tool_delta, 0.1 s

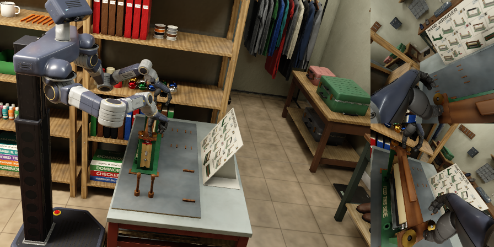R -21 881 1563, 0 100 0, 71 0 70, 47, tips 13 12 125, 24 74 125, 7 74 125, -10 41 66, -22 39 59. L -12 880 1908, 0 100 0, -97 0 -26, 47, tips 18 -13 125, 23 -75 125, 7 -75 125, -10 -40 66, -21 -39 60. Base. Camera 1114, 7 46 89, 99 -14 0

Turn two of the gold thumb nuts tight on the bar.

R505511499500500500486t504506500i500500500m500500500r500500500l501500500 L495489501500500500487t496495499i500500500m500500500r500500500l500500500 B500500500
